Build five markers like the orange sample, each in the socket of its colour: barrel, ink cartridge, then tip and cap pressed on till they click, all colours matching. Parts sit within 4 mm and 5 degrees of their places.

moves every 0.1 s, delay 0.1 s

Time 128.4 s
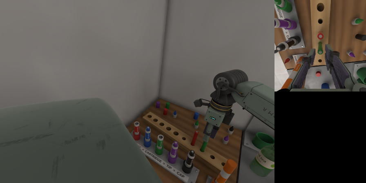C531 R573607340500600500572500570023e601561256

hold
hold
R500500500500500500489
hold
hold
hold
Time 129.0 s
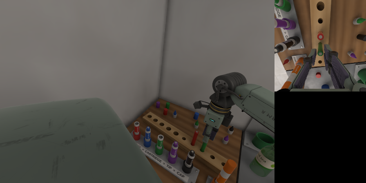C531 R573609340500600500572500569018e601562256

R500498500500500500495
R500489500
R499477500
R499463500
R497455500
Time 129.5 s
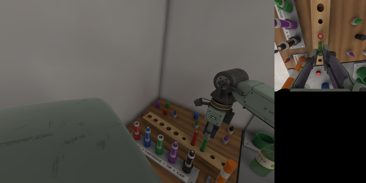C531 R573602340500600500572500569014e600557256

R483459500e491481509
R467466501
R458473503500500500500
R454477503
R453479502
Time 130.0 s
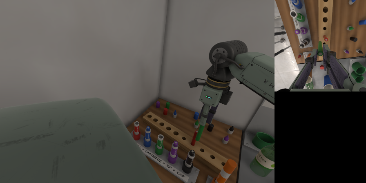C531 R559583341501600500572499569014e594547263

R453479502
R453479503
R453482503
R456496503
R462511502
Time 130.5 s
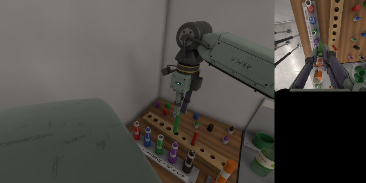C531 R536573342501600500572500569014e586539272

R478521501
R492523501
R499516500
hold
hold
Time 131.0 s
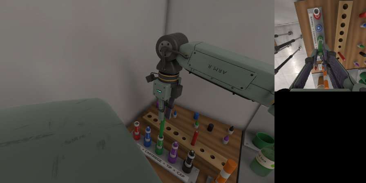C531 R525581343500600500572500569014e583540277

hold
R501503501
R501507501
R500515500
R500524500
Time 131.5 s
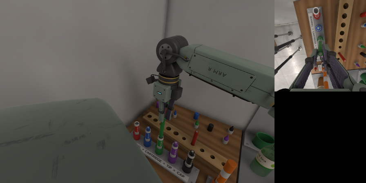C531 R525585343500600500572500569014e584541277

R500535500
R500543500
R500542500
R500535500
R500523500
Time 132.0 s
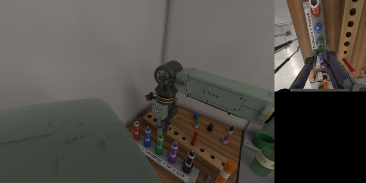C531 R525603343500600500572500569014e587548278

R500512500
hold
hold
R500502500500500500516
hold
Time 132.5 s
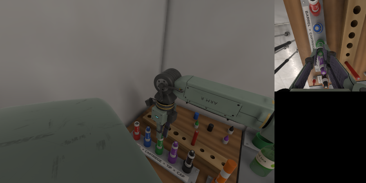C531 R525608343500600500572500569016e588551279

hold
hold
hold
hold
R501497500
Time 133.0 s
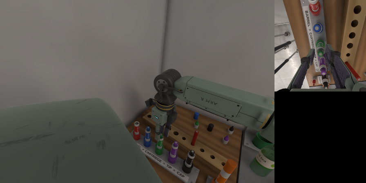C531 R525608343500600500572500569030e588551278

R501487500
R504477501
R519478503
R538486505
R550497506
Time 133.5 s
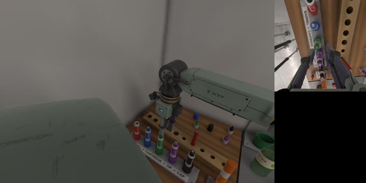C531 R531600344500600501572499569030e589548276

R553504507
R555507507
R552507506
R544505505
R532504504
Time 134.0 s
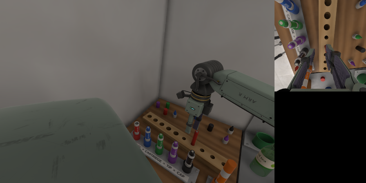C531 R559602347500600500572500569030e595553266

R518502503
R506501501
Re501503501
hold
hold
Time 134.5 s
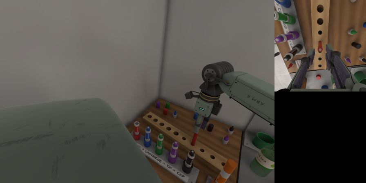C531 R566603348500600500572500569030e597555264

R499508500
R499515500500500500493
R500515500
R500511500
R499506500
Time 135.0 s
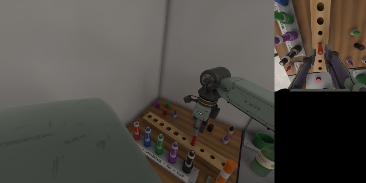C531 R565608348500600500572500569023e597558264

hold
hold
R500500500500500500489
hold
hold
hold
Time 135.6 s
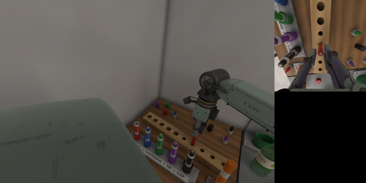C531 R565609348500600500572500569015e598559264

R500498500500500500495
R500488500
R500474500
R498459501
R494452502
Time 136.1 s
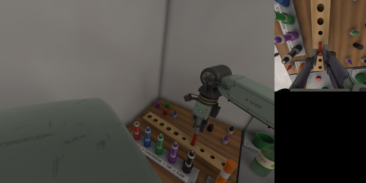C531 R565604348500600500572500569014e597556264

R477460505499502500500
R460472509499503500500
R451481511500504500500
R448483511500504500500
R448484511500504500500
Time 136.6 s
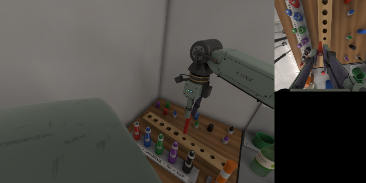C531 R551585351500600500575500567014e589545272

R448484512500504501500
R448484512501504501500
R448484511501504500500e472496530
R448484511500504500500e470502533
R449486512500504500500e467499531
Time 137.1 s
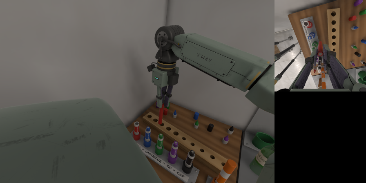C531 R523576358500600500579500561014e575539288

R451496511500504500500
R457508509501503501500
R473520506
R490525502
R500518500
